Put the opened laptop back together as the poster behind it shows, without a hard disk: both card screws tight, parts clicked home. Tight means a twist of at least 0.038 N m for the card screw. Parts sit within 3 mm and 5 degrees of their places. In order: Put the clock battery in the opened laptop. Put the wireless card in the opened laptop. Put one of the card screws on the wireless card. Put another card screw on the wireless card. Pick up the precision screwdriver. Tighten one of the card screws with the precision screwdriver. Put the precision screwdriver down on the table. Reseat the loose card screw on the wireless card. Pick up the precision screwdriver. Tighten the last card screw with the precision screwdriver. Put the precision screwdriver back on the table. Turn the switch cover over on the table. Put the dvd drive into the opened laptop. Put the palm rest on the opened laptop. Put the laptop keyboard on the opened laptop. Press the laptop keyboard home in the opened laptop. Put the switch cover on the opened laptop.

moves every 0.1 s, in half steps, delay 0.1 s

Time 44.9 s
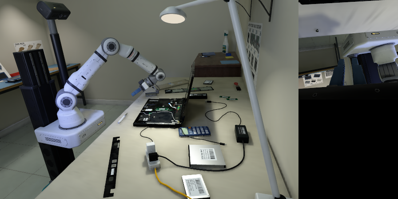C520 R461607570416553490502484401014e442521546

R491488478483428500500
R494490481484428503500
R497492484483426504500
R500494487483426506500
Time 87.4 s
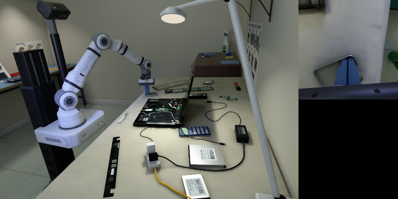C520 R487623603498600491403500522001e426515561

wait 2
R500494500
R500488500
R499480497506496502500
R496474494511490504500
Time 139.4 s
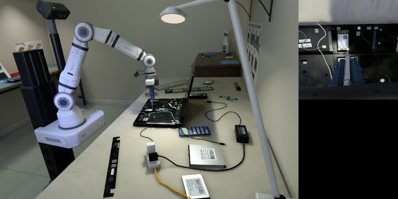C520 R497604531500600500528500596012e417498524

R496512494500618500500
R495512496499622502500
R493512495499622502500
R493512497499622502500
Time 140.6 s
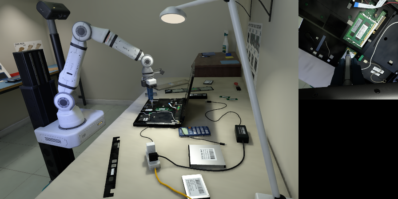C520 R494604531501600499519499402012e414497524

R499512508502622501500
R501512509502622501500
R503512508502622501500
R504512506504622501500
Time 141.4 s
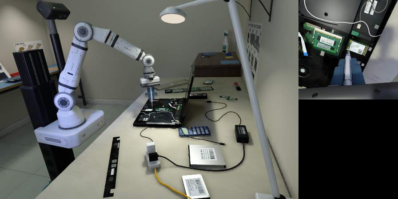C520 R495604533500600499400500491012e416498525

R507512498503622499500
R505512498501622498500
R505512498500622500500
R504512495500614500500
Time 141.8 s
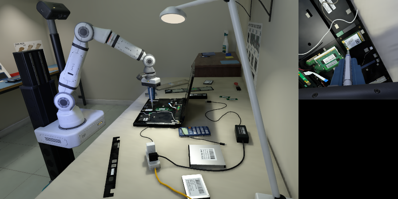C520 R496604533500600500431500572012e417499524

R503512497500574500500
hold
hold
hold
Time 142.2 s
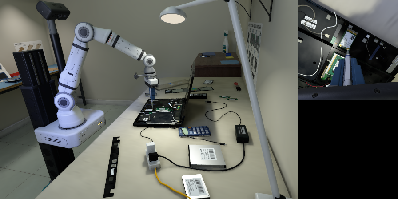C520 R497604532500600500467500595012e417499524

R500504500
R500498500500492500500
R499496502500452500500
R498496506501408498500
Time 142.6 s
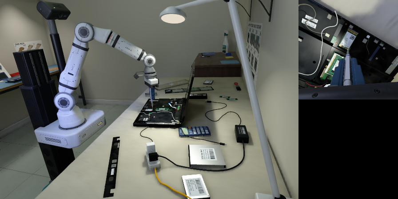C520 R497604532500600500461500592012e417499524

R496498505501384498500
R494500504500380500500
R495500502499380502500
R493500502500380500500
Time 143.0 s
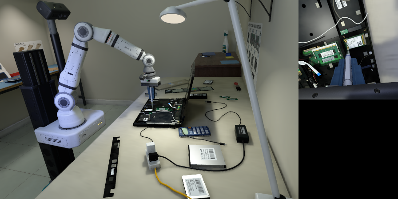C520 R496603533500600500406500533012e416498524

R494500500500380500500
R492500499500380500500
R494500498500378500500
R495498496500378500500
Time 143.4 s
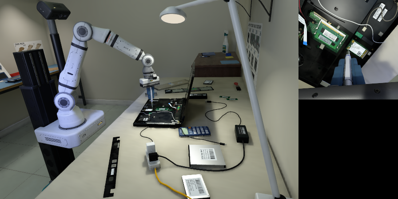C520 R494603533500600500415500447012e415498524

R496498494500380500500
R496500494500380500500
R498500493500380500500
R500500494498380499500
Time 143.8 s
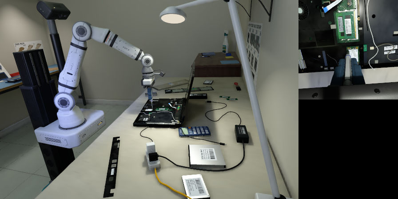C520 R494603532500600501488501401012e414497524

R500500494498380499500
R502500494500378500500
R504500495500378500500
R506500496500380500500
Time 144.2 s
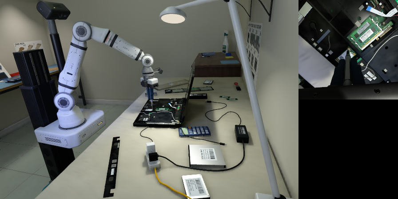C520 R494603531500600500570500429012e414497524

R505498498498380499500
R505498498500380500500
R506500500500380500500
R506500500501378498500
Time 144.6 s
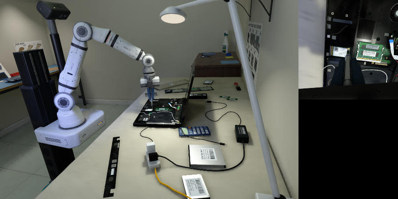C520 R495603530500600500598501521012e416498523

R506500502501378498500
R505500504500380500500
R504500506500380500500
R502500505500388500500
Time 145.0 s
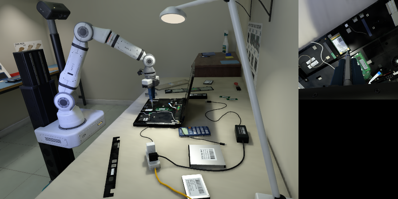C520 R497603531500600500545500589012e416498524

R501500503500428500500
hold
R500508500
R500512500501508498500
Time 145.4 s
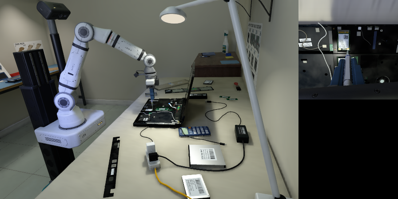C520 R497604531500600500515500599012e417499524

R499512497500548500500
R497512497500594500500
R495512496500618500500
R495512496500624500500
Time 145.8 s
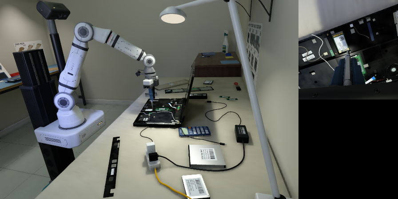C520 R496604531500600500556500583012e417498524

R495512496502624501500
R494512498502622501500
R494512500500622500500
R493512502499624502500
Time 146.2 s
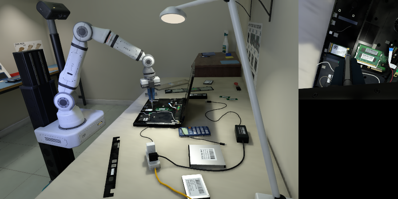C520 R495604530501600500600499508012e416498523

R492512503501624503500
R494512504502622501500
R493512506502622501500
R495512507501624503500
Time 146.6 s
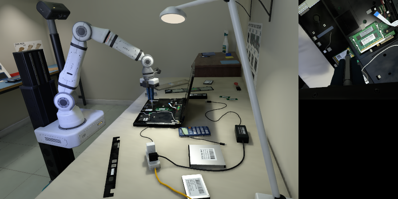C520 R494604531501600500560499420012e414497524

R497512507501624503500
R499512508502622501500
R499512508502622501500
R502512507502622501500
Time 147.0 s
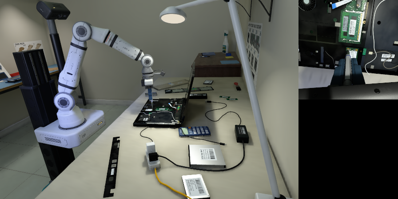C520 R494604532501600499486499401012e414497524

R503512508502622501500
R504512506502624501500
R505512504502624501500
R506512502502622501500
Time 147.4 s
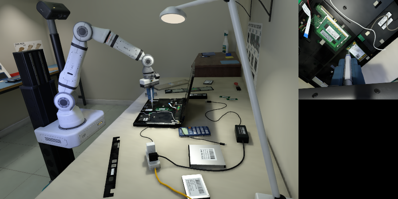C520 R495604533500600499409500459012e415498525

R506512502502622501500
R506512500502624501500
R505512498503624499500
R505512498503622499500
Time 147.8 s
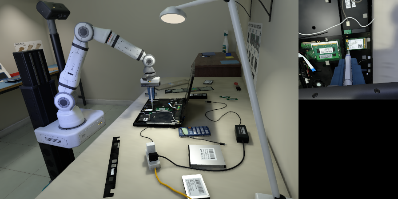C520 R496604533500600500406500535012e416498525

R503512497500622500500
R503512497500614500500
R501512496500574500500
hold
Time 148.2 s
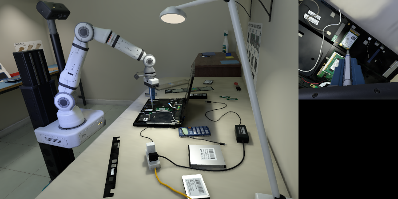C520 R497604532500600500465500594012e417499524

R500512500500506500500
hold
hold
R500504500
R500498500500494500500
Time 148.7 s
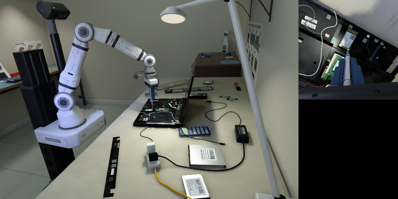C520 R497604532500600500468500595012e417499524

R499496504500452500500
R498496506500406500500
R496498505500384500500
R494500504500380500500
